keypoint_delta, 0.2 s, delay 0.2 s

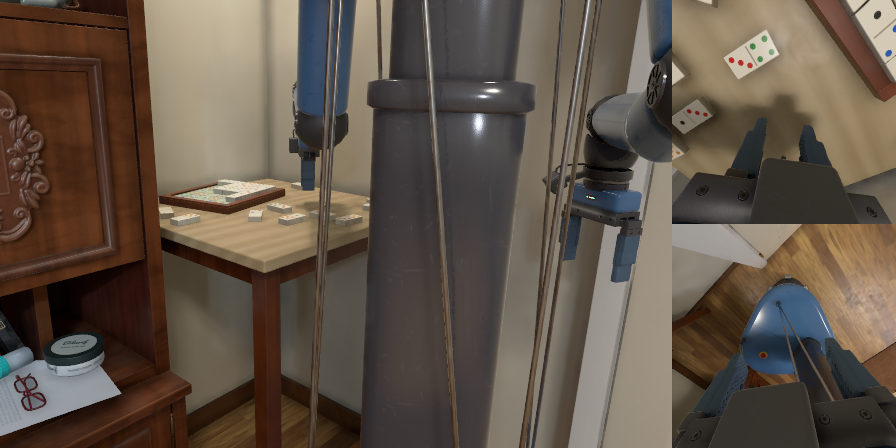R 415 265 772, 0 100 0, 36 0 -93, 94. L -66 241 1265, 0 100 0, -14 0 99, 41. Base. Camera 1078, 1 26 96, 100 -2 0

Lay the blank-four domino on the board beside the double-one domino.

R500500500 L612501514539501494464501507 B500500500
